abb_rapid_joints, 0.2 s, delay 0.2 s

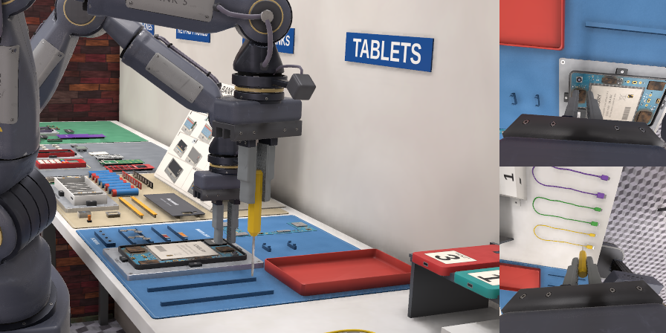R joints 41 -2 22 94 -18 82 -123, 348 -402 1075, 0 0 -100, -96 -27 0, 15. L joints -40 46 -21 88 -2 55 116, 478 10 897, 0 -3 -100, -100 -1 0, 14. Torso joints 470. Base. Camera -86 -1355 1301, 40 90 -18, 92 -40 4
T_ROB_R: MoveAbsJ [40.6,-2.3,21.8,93.7,-18.4,81.8,-122.8], vmax, fine, tool0;
T_ROB_R: g_MoveTo 14.9;
T_ROB_L: MoveAbsJ [-40.5,46.3,-21.3,88.3,-1.9,55.4,116.0], vmax, fine, tool0;
T_ROB_L: g_MoveTo 14.4;
Set_torso [470.4];
Set_base [0.0,0.0,0.0];

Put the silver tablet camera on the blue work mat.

T_ROB_R: MoveAbsJ [40.6,-2.3,21.8,93.7,-18.4,81.9,-122.8], vmax, fine, tool0;
T_ROB_R: g_MoveTo 0.0;
T_ROB_L: MoveAbsJ [-42.1,50.5,-21.4,83.8,-1.8,56.8,118.4], vmax, fine, tool0;
Set_base [-0.1,0.0,0.0];
